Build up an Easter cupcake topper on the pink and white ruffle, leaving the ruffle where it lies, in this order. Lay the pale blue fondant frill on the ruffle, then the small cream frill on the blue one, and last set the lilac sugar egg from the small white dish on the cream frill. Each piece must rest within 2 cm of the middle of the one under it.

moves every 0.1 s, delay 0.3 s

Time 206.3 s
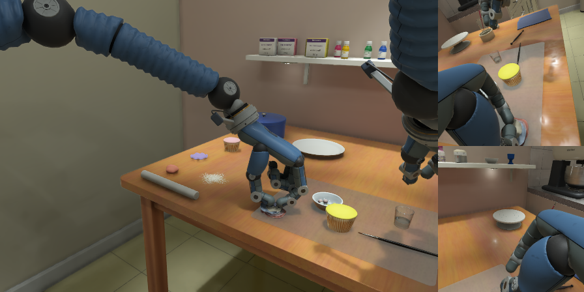C520 R609567399506585552598485514002t526555698i529595700m511570619r482565606e518441299 L539601426499599486401500512000t529440676i533410678m511429607r482433595e410492425

Li500498500m499498506r500502508
Li500499500m500500503r500501506
Lm500500503
Lm500500503r500500502
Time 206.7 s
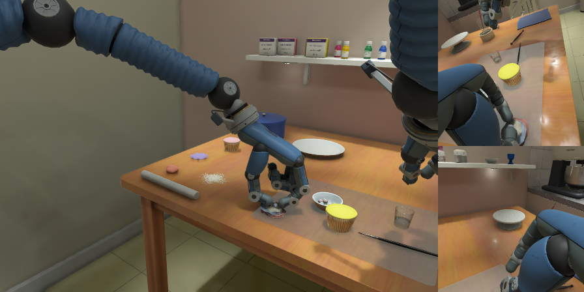C520 R609567399506585552598485514002t526555698i529595700m511570619r482565606e518441299 L539601426499599486401500512003t529445676i532404678m511428612r482435603e410492425

Lm500500503
Lm500501502
Lm500501502
Lm500501502
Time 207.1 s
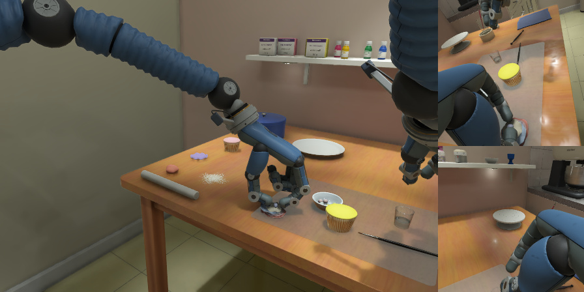C520 R609567399506585552598485514002t526555698i529595700m511570619r482565606e518441299 L539601426499599486401500512003t529445676i532404678m511428616r482435606e410492425

Lm500501502
Lm500501502
L497494499
L497489500
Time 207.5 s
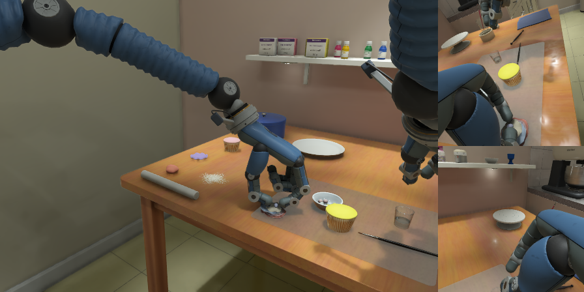C520 R609567400506585552598485514002t526555698i529595700m511570619r482565606e518441299 L539601426499599486401500512003t529445676i532404678m511430618r482435606e410492425

L497483502499499500500
L497478505498497500500
L495472511495494500500
L492466519492491499500
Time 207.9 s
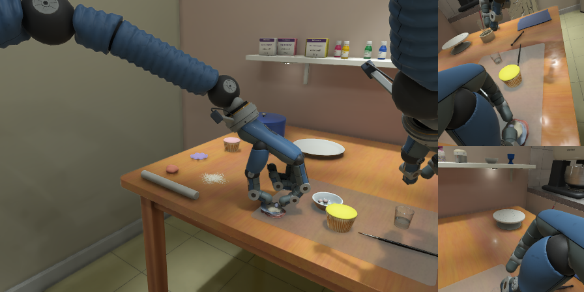C520 R609567400505585552598485514002t526555698i529595700m511570619r482565606e518441299 L539599426499599486401500512002t529445676i532404678m511430620r482435606e409490426

L489463528489488499500
L488461534487486499500
L488463537487485499500
L487467538487486500500
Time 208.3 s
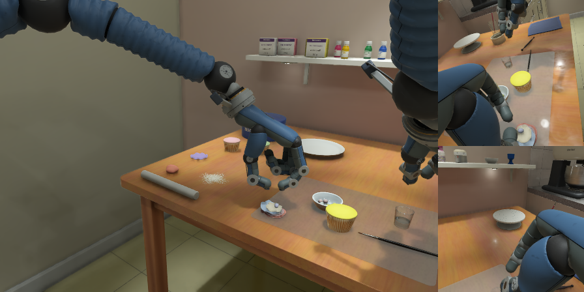C520 R609567400505585552598485514002t526555698i529595700m511570619r482565606e518441299 L538588431502598478400502501002t529445676i532404678m511430620r482435606e405482430

L488473534489488500500
L490477529491490500500
L493485517494494500500
L496493508
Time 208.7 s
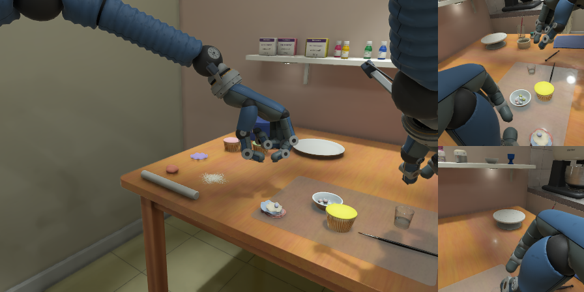C520 R609567400505585552598485514002t526555698i529595700m511570619r482565606e518442299 L534575444508593463402501482002t529445676i532404678m511430620r482435606e398478439

hold
L498499499501500500500
hold
hold
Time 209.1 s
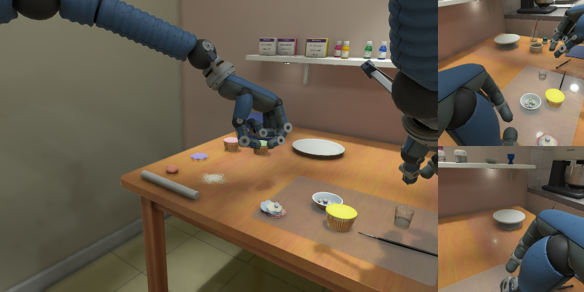C520 R609567400506585552598485514002t526555698i529595700m511570619r482565606e519442299 L533572449510590458403500477002t529445676i532404678m511430620r482435606e396478441

hold
hold
L498499499
hold
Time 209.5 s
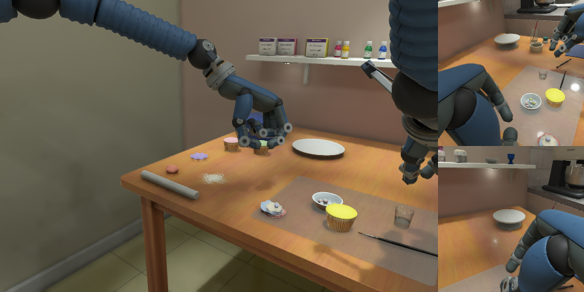C520 R609567400505585552598485514002t526555698i529595700m511570619r482565606e518441299 L533572449510591459403500477002t529445676i532404678m511430620r482435606e396477441

hold
hold
hold
hold
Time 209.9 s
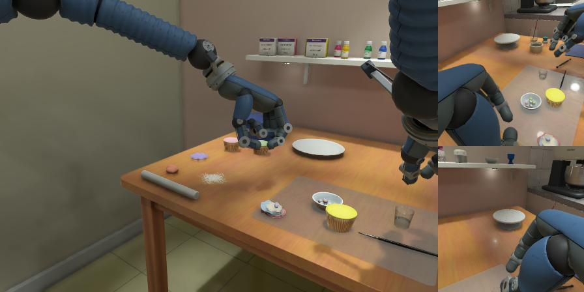C520 R609567400506585552598485514002t526555698i529595700m511570619r482565606e518441299 L533572449510591459403500477002t529445676i532404678m511430620r482435606e396477441

hold
hold
hold
hold
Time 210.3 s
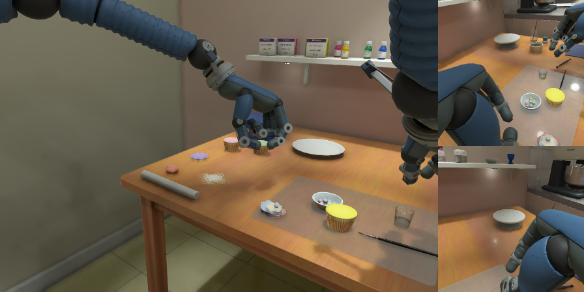C520 R609567400506585552598485514002t526555698i529595700m511570619r482565606e518441299 L533572449510591459403500477002t529445676i532404678m511430620r482435606e396477441

done
